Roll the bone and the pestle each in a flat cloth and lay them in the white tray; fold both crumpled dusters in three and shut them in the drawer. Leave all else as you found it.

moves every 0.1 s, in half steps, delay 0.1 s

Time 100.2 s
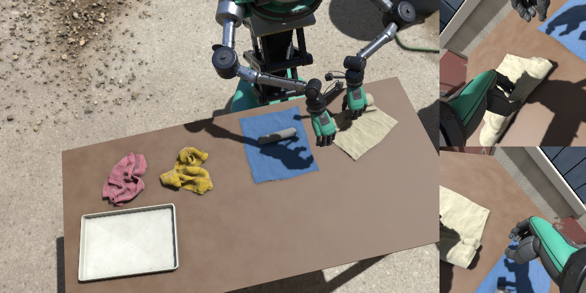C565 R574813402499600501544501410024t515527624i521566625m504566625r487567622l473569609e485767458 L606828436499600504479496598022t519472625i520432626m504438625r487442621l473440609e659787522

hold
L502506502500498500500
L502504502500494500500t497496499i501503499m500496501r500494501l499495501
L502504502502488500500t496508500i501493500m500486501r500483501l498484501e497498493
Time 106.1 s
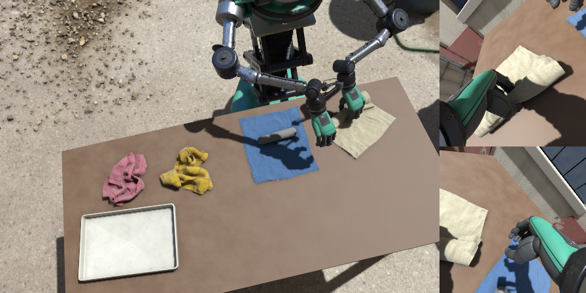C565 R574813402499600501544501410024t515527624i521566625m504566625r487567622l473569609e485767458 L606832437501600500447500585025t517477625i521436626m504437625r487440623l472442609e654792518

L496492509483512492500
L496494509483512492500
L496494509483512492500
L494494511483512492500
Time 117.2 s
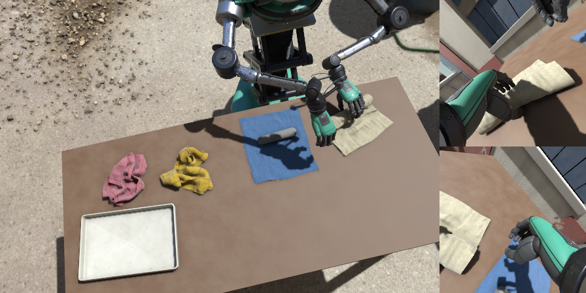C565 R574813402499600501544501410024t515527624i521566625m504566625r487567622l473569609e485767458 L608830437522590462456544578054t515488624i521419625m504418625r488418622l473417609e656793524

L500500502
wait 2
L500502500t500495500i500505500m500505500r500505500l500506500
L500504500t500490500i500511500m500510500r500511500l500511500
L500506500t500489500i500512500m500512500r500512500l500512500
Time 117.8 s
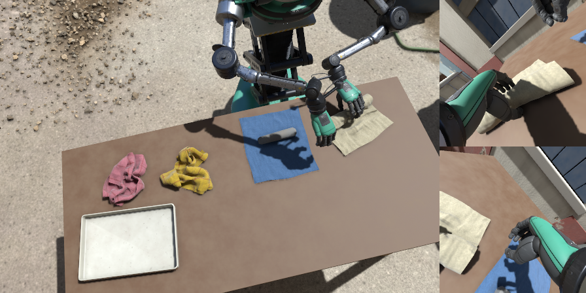C565 R574813402499600501544501410024t515527624i521566625m504566625r487567622l473569609e485767458 L608831437522590462456544578052t515487624i521420625m504419625r488419622l473418609e656794524

L500504500t500489500i500512500m500512500r500512500l500512500
L500504500t500490500i500512500m500512500r500512500l500510500
Lt500490500i500506500m500505500r500506500l500505500
Lt500500499i500501499m500506499r500505500l500503500
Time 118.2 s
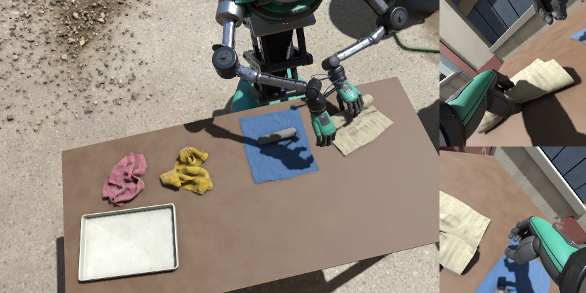C565 R574813402499600501544501410024t515527624i521566625m504566625r487567622l473569609e485767458 L608832437522590462456544578028t515476625i521432626m504434626r488435622l472434609e656794525

Lt501489498i500509498r500507499l500506500
Lt501480494i500514496m501507497
Lt502473492i499517495m501508497r500507498
Lr501506498
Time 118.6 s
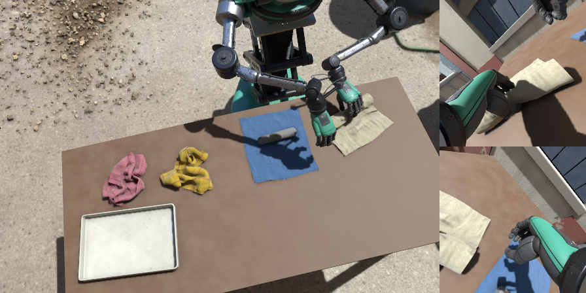C565 R574813402499600501544501410024t515527624i521566625m504566625r487567622l473569609e485767458 L608832437522590462456544578026t515476625i521434626m504436626r487438623l472440609e656794525

hold
hold
hold
hold
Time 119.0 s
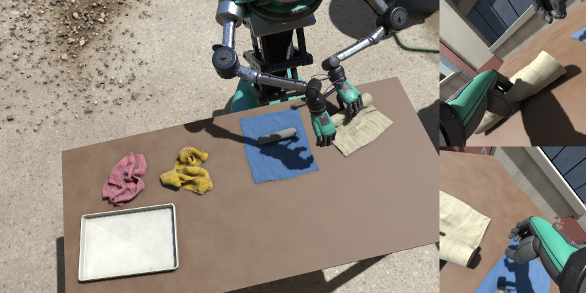C565 R574813402499600501544501410024t515527624i521566625m504566625r487567622l473569609e485767458 L608832437522590463456543578018t516471624i520438625m504439625r488440622l472441609e656794525

Li500514496l500501500
Lt501477493m500505498
hold
Lm500506498l500502500
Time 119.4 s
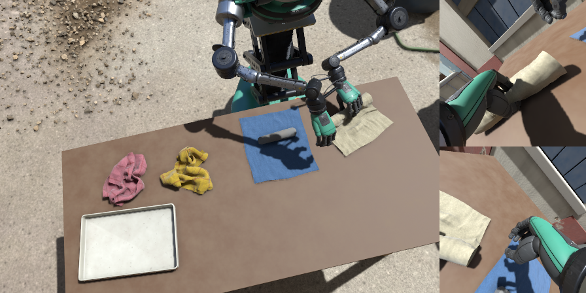C565 R574813402499600501544501410024t515527624i521566625m504566625r487567622l473569609e485767458 L608832437522590462456544578018t517471624i521438626m504439625r488440622l472441609e656794525

hold
Lt500478493
hold
Lt500479493m500505498
L500498500503500503500i500513496r500503499
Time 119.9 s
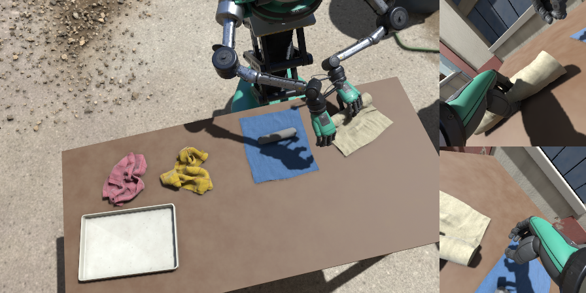C565 R574813402499600501544501410024t515527624i521566625m504566625r487567622l473569609e485767458 L608832437522590462456544578018t517472624i521438626m504439625r488440622l472442610e656794525

L502498498509500506500
L504498493516500510500t500479494
L506498491524500511500t500480494e505484485
L506496489528500514500
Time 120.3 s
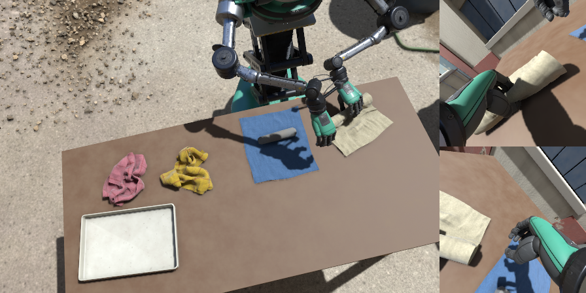C565 R574813402499600501544501410024t515527624i521566625m504566625r487567622l473569609e485767458 L608832436518594470454535581018t518472624i522438626m504439625r488441622l472442610e656793524

L506496489528500514500
L504496491527500516500i499512496
L506496491529500517500
L508498490529500517500t499481494
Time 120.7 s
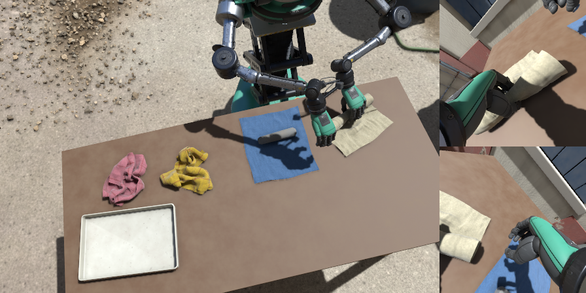C565 R574813402499600501544501410024t515527624i521566625m504566625r487567622l473569609e485767458 L609832435507599489451513586018t518472624i522438626m504440625r488441622l472442610e656791521

L506498489529500517500
L506498489527500518500
L506498489527500518500t499480494
L506500491527500518500
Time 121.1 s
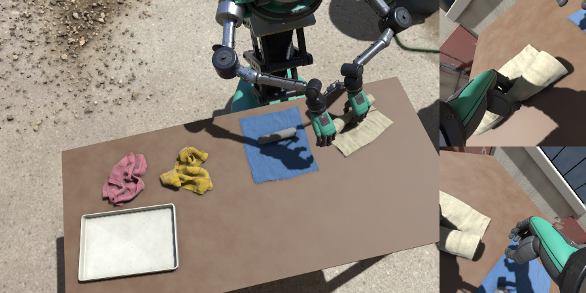C565 R574813402499600501544501410024t515527624i521566625m504566625r487567622l473569609e485767458 L610832433495599509451490587017t518472624i521438626m504440625r488441622l472442610e655789517

L506498491527500516500
L508500491527500516500t499486496i499509497m500502499
L506500489527500518500t498491498i499506499m500501500r500502499
L506500489527500518500
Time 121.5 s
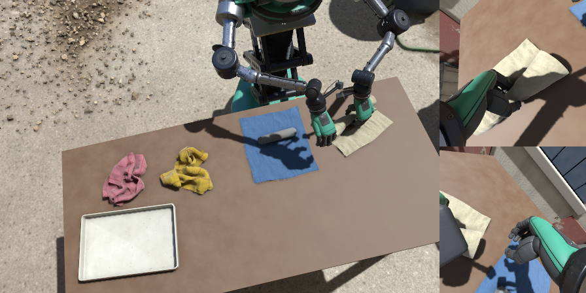C565 R574813402499600501544501410024t515527624i521566625m504566625r487567622l473569609e485767458 L611832432483595528454468582017t517472624i521438625m504440625r488441622l472442610e653788513

L506500489527500516500
L506500491527500516500t499490498i500507498r500501500e479486467
L506500491527500516500l501502500
L508498491527500516500
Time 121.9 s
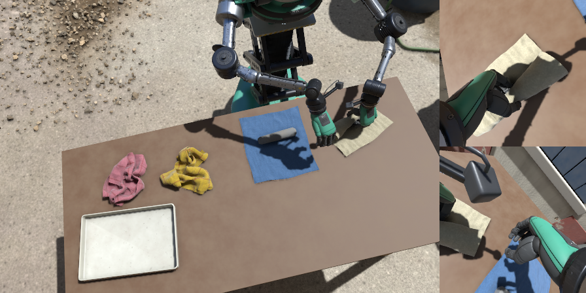C565 R574813402499600501544501410024t515527624i521566625m504566625r487567622l473569609e485767458 L612832431472585545459447574018t517472625i521438626m504440625r487441622l472442610e648787507

L506500491527500518500t499491498r500502499
L506498491527498516500
L504500493525498516500
L503500495518500510500
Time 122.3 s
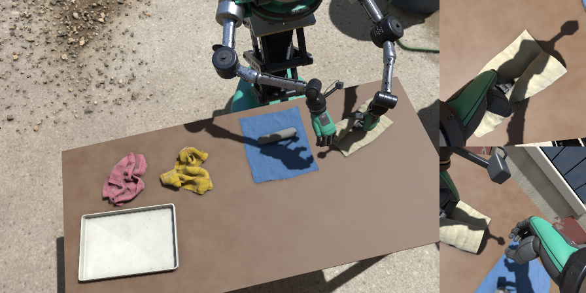C565 R574813402499600501544501410024t515527624i521566625m504566625r487567622l473569609e485767458 L612831429462570560466429562018t517473625i521439626m504440625r487441622l472443610e642784500

L503500497511500506500t499491498
Lt499490498
Lt499489497
Lt499488497i500507498m501502499
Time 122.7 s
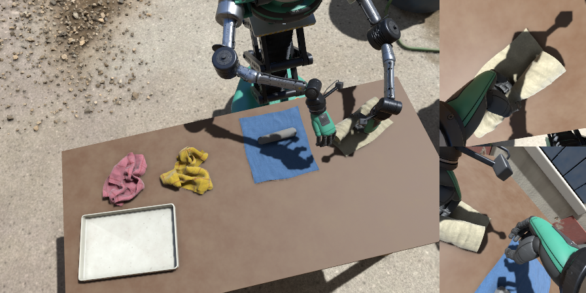C565 R574813402499600501544501410024t515527624i521566625m504566625r487567622l473569609e485767458 L613831429459564565470423557018t517473625i521439626m504440625r487441622l472443610e638782496

Lt499487497
Lt499486496i500508497
Lt499489497i500505498m500499499r500499500l500498500
Lt498500499i500494500m500492500r500490501l499491501
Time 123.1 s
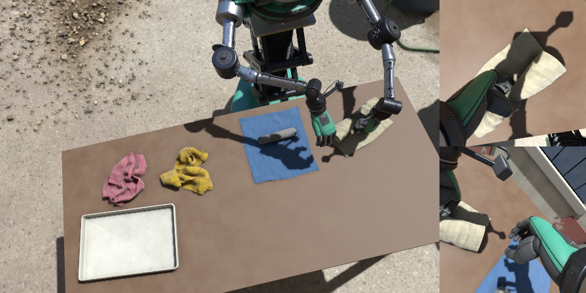C565 R574813402499600501544501410024t515527624i521566625m504566625r487567622l473569609e485767458 L613831429459564565469424557017t517472625i521439625m504441625r487441622l472443610e638782496

L500498500t498512500i500483500m500487501r500482500l500479500
L500496500t499516500i500482500m500481501r501485500l501477499
L502496498i500486500m500480502r501489499
L502498498t500507500i500491500m500481501r500488499l501492499
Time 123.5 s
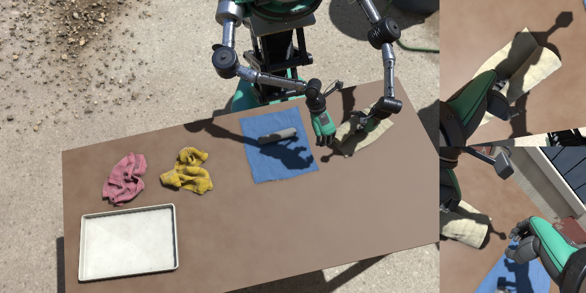C565 R574813403499600501544501410024t515527624i521566625m504566625r487567622l473569609e485767458 L612830429459565564469424557040t515484624i521425625m504432624r488426622l472421610e638782496

L502500498i500492500m500481501r500490499
L502500498i500493500m500480501r500492500l500499500
L502502498i500494500m499481501
L504502499502500500500m499483500
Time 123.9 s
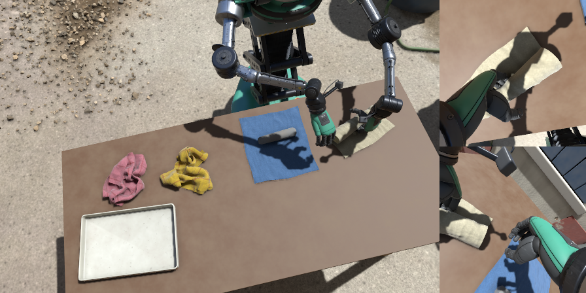C565 R574813403499600501544501410024t515527624i521566625m504566625r487567622l473569609e485767458 L613828429459565564469424557053t515488624i521418625m504422624r488416621l472416609e639781496

L504502501m499484500
L504502501500500500500i500499500r500502500
L502502500495500497500m499487501r500504500
L502500500490498492500i500503501
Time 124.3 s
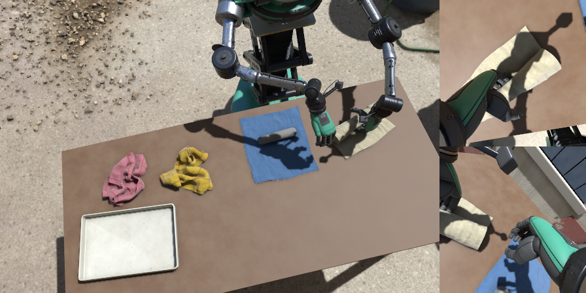C565 R574813402499600501544501410024t515527624i521566625m504566625r487567622l473569609e485767458 L613828429460565564469425558058t515488624i521415625m504416625r488415621l472416609e639781496

L500500502484498488500m500491501
L500500502479498485500i500503500m500494500r500501500
L499500504475498482500m500496500
L499500504471498482500m500499500
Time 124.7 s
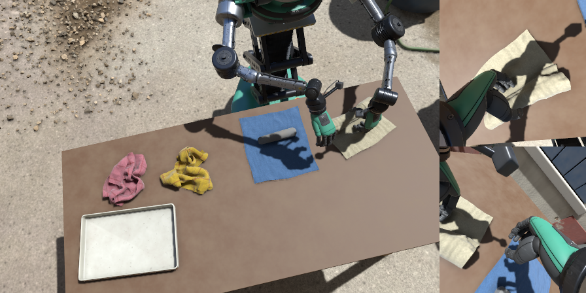C565 R574813402499600501544501410024t515527624i521566625m504566625r487567622l473569609e485767458 L613828429466576555462436566059t515488624i521418626m504410625r488418621l472416609e643783500

L497500503471498482500m500502501
L497498503471498482500m500507500
L497498505473498482500m500508500e525500526
L497498505473498482500m500506499
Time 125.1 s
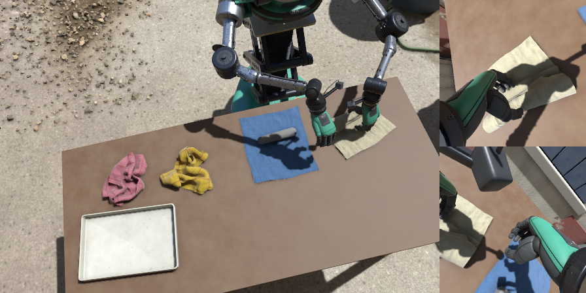C565 R574813402499600501544501410024t515527624i521566625m504566625r487567622l473569609e485767458 L613828429476590537453456577057t515488624i521419625m504414626r488418621l472416609e649785506

L497500505473498482500
L497500505471498482500
L497500505471500482500m500501500
L495500503471500482500
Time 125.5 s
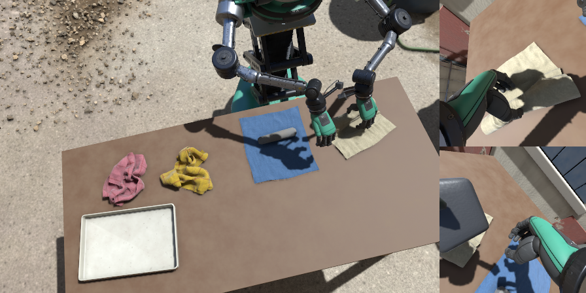C565 R574813402499600501544501410024t515527624i521566625m504566625r487567622l473569609e485767458 L613828429488598518448478582055t515488624i521419625m504418625r488418621l472416609e653786511

L497502505473500482500t500499500
L497502505471500482500
L497502505471500482500t500498500
L497504505471500482500
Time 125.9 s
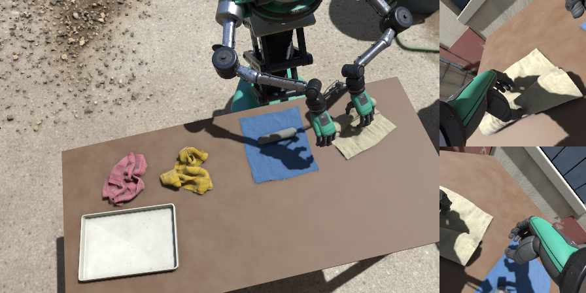C565 R574813402499600501544501410024t515527624i521566625m504566625r487567622l473569609e485767458 L613829429501600499446502584055t515489624i521419625m504419625r488418621l472416609e655787515

L497502505471500482500
L497502505471500482500
L497502505473500484500
L497504503473500484500e502506509
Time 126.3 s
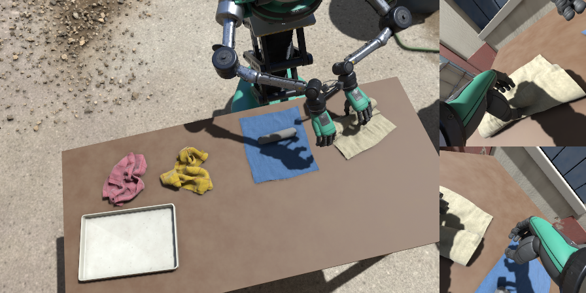C565 R574813402499600501544501410024t515527624i521566625m504566625r487567622l473569609e485767458 L613829429514597479448526582054t515488624i521419625m504419625r488418621l472416609e656789518

L497506503477500485500
L498506502482500488500
L498506502489500494500t499500500
L500506502495500497500t500501500
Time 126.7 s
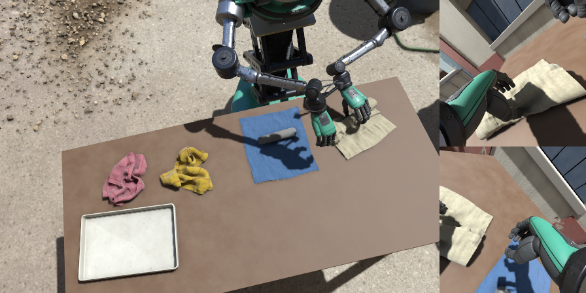C565 R574813402499600501544501410024t515527624i521566625m504566625r487567622l473569609e485767458 L612830429523591465451542577054t515487624i521419625m504419625r488418621l472416609e656791520

L500504502
hold
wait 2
L500502500t500497500i500503500m500503500r500503500l500502500
L500504500t500492500i500508500m500508500r500508500l500508500
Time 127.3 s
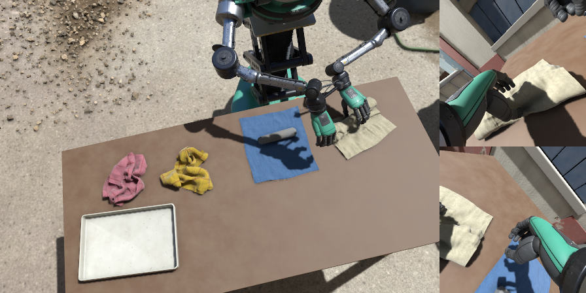C565 R574813402499600501544501410024t515527624i521566625m504566625r487567622l473569609e485767458 L612830430524590464452543576053t515487624i521419625m504419625r488418621l472416609e656791520

L500506500t500488500i500512500m500512500r500512500l500511500
L500506500t500489500i500512500m500512500r500512500l500511500
L500504500t500490500i500512500m500512500r500512500l500511500
L500502500t500490500i500510500m500510500r500511500l500511500
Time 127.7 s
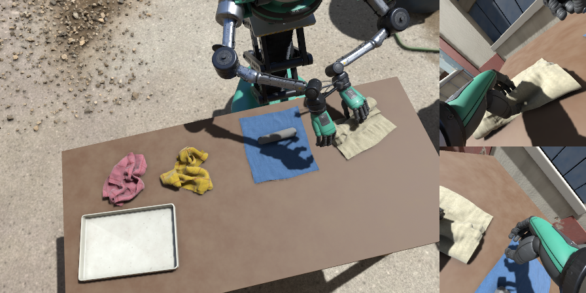C565 R574813402499600501544501410024t515527624i521566625m504566625r487567622l473569609e485767458 L612832430524590464452543576030t515477625i521431626m504432625r488431621l472428609e655792520

Lt500495500i500505500m500505500r500505500l500505500
Lt500496499i500506499m500503499r500505500l500506500
R500500500 Lt501486496i500511497m500506497r500507500l500506500
Lt502477494i499516496m501509497
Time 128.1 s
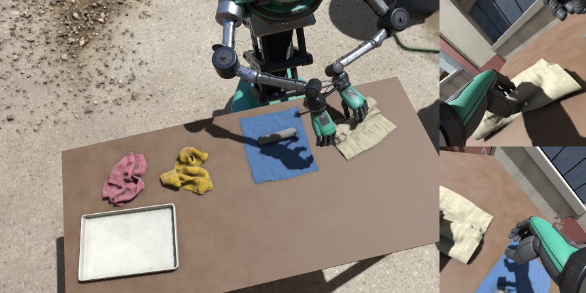C565 R574813402499600501544501410024t515527624i521566625m504566625r487567622l473569609e485767458 L612831429524590463452544576029t515478625i521433627m504435626r488438622l472438610e655792520

Lt502471492i499518495m501509497r500505498
Lr501507497
hold
Lr501505498
Lm500509497
hold
Lr500505498
hold
Lt502472491
hold
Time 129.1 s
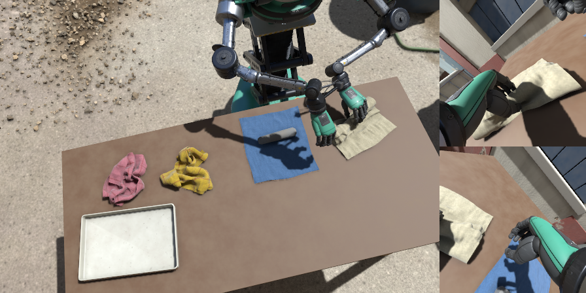C565 R574813402499600501544501410024t515527624i521566625m504566625r487567622l473569609e485767458 L612831429524590463452544576025t516476625i521435627m504437626r487439622l472442609e655792520

hold
L502502500503500503500
L502502498507502506500l500501500
L503502495516502510500i499518494
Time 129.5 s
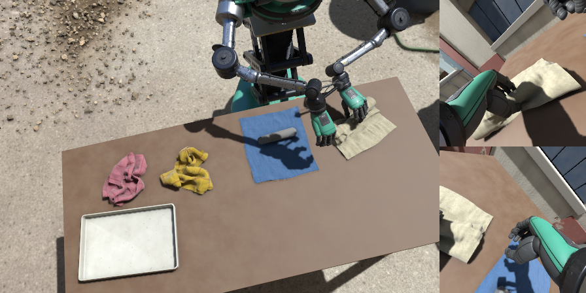C565 R574813402499600501544501410024t515527624i521566625m504566625r487567622l473569609e485767458 L612831430523591465452542577025t516475625i521434627m504436626r487439622l472442609e655792520

L506502491522504513500
L506502489528504514500
L506502489529504517500
L506502489529504517500
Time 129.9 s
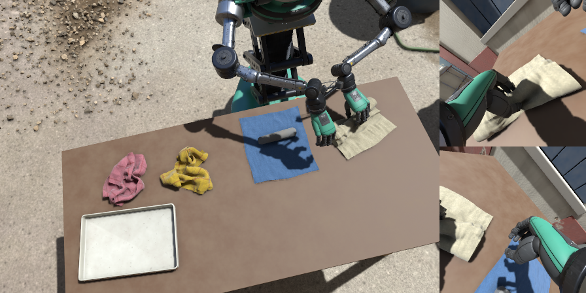C565 R574813402499600501544501410024t515527624i521566625m504566625r487567622l473569609e485767458 L613831428514597479451526583025t517475625i520434627m504437626r487439622l472443609e656790519

L506502489529504518500
L506502489529502518500e500484482
L506504489529502518500
L506504489529500518500
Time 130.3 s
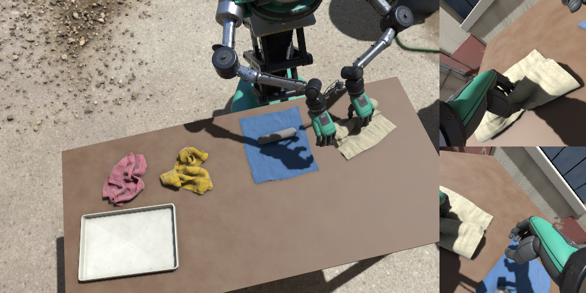C565 R574813402499600501544501410024t515527624i521566625m504566625r487567622l473569609e485768458 L614831427502600498450503587024t518475625i520434627m504437626r487440622l472443609e656787516

L506504489529500518500
L506504489529500517500
L506502489529500517500
L506502489527500518500
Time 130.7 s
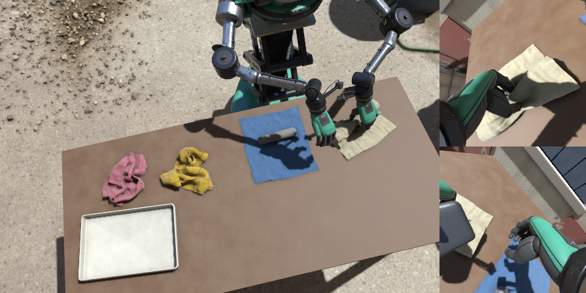C565 R574813402499600501544501410024t515527624i521566625m504566625r487567622l473569609e485768458 L615832426490598518452479585024t518475625i520434627m504437626r487440622l472443609e654785512

L508502490527500518500t499476493i500516495m501508497
L508500491527500518500t499480495i500514496r500502499
L506502491527500518500
L506502489527500518500
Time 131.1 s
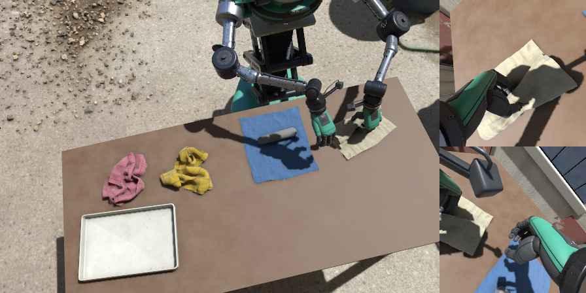C565 R574813402499600501544501410024t515527624i521566625m504566625r487567622l473569609e485768458 L616832424477590536456457579025t518476625i521435626m504437626r487441622l472443609e650784506

L506500489527500516500
L506500491527500516500t499482496i500511497m500506498
L506500491527500516500t499483496i500510497r501501500
L506500491527500516500t499480495i500511497
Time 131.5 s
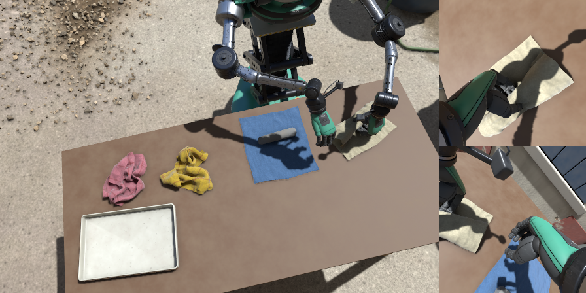C565 R574813402499600501544501410024t515527624i521566625m504566625r487567622l473569609e485768458 L617832423467578553462438569025t518477625i521436626m504437626r487441621l472443609e643782499

L506502491525500516500t499478494i499513496m500507498
L505504495520498512500t499475493i499514495r500502499
L503504497513498507500t500473492i499515495m501508497
L502504500505500503500t500471491i499516495m501509497
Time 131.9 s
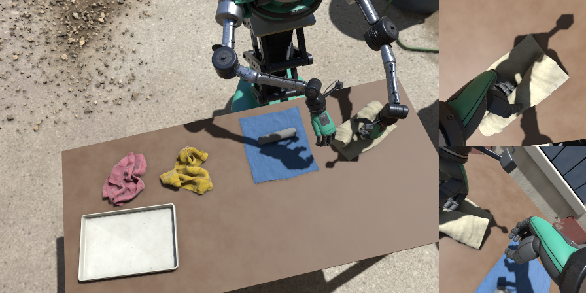C565 R574813402499600501544501410024t515527624i521566625m504566625r487567622l473569609e485768458 L617831422459565564469425558025t518477625i521436626m504437626r488442621l472443609e633777491

hold
hold
hold
Lt500471491
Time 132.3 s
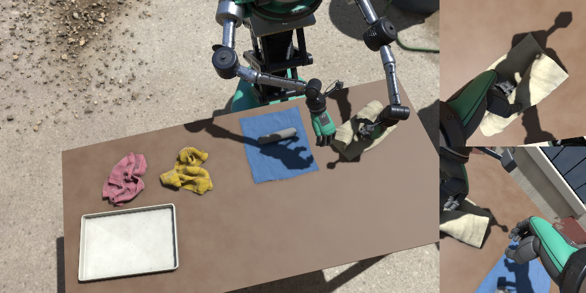C565 R574813402499600501544501410024t515527624i521566625m504566625r487567622l473569609e485768458 L617831422459564565470424557024t518476625i521436626m504437626r488442621l472443609e631776489

R500500500498498500500 Ll500501500
R499500496498496500500
R495502493497494497500e489496502
R489504483495488493500 Lt500472491
R486506479492480490500
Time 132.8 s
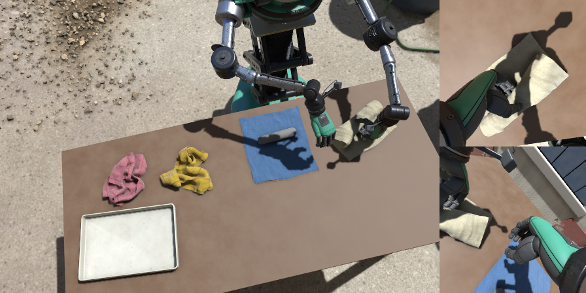C565 R574813401501600499547499412024t515527624i521566625m504566625r487567622l473569609e484768458 L617831422459564565470424557024t518476625i521436626m504437626r488442621l472444609e631775489

R482512471490476488500
R480512467487472485500
R479512465487470485500
R479512465487470483500
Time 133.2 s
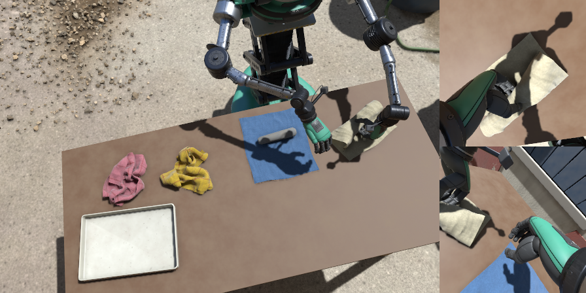C565 R570815395510599492562488422024t515527624i521566625m504566625r487567622l473569609e478770460 L617831422459565565470424557024t518476625i521436626m504438626r488443621l472444609e631775489

R479512465487470483500
R479512465485470484500
R479510465485470484500
R479512463487470485500 Lt499472492
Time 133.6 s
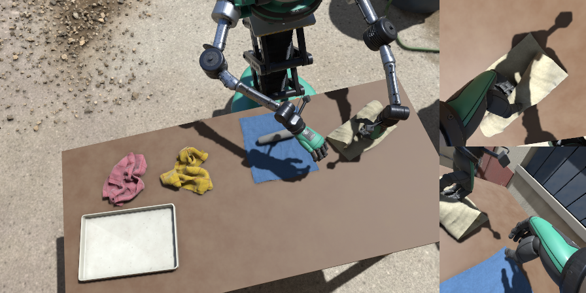C565 R567817388523596487574473438024t515527624i521566625m504566625r487567622l473569609e473773462 L617831422459565565470424557024t518476625i521436626m504437626r488443621l472444609e631775489

R479514463487470485500
R481512463485470484500
R482510468487472485500
R485508472488476487500 Lt499473492
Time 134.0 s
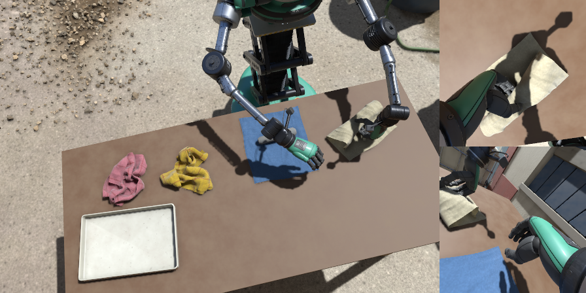C565 R563820380536592484581460457024t515527624i521566625m504566625r487567622l473569609e475779464 L617831422459565565470424557024t518477625i521436626m504438626r488443621l472444609e631775489

R490506481491482492500 Li500515495
R494506489495488495500
R497502495497494497500
hold
